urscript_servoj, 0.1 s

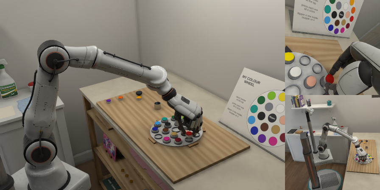R joints 33 13 106 -47 42 51, 546 -381 70, 0 1 -100, 35 -94 -1, 12, tips 22 43 176, 22 90 178, 10 64 89, -15 61 79, -31 59 72. Torso joints 401. Base. Camera -442 -905 805, 71 55 -44, 58 -81 -7
servoj([0.5688, 0.2250, 1.8508, -0.8251, 0.7313, 0.8949])
rq_move(232)
set_thumb([0.022, 0.043, 0.176])
set_index([0.022, 0.090, 0.178])
set_middle([0.010, 0.064, 0.089])
set_ring([-0.015, 0.061, 0.079])
set_little([-0.031, 0.059, 0.072])
set_torso([0.401])
set_base([0.000, 0.000, 0.0000])

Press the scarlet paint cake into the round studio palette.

servoj([0.5624, 0.2309, 1.8555, -0.8582, 0.7278, 0.9346])
rq_move(255)
set_thumb([0.022, 0.051, 0.174])
set_index([0.023, 0.082, 0.176])
set_ring([-0.014, 0.060, 0.080])
set_little([-0.030, 0.059, 0.072])
set_base([0.000, 0.000, -0.0001])
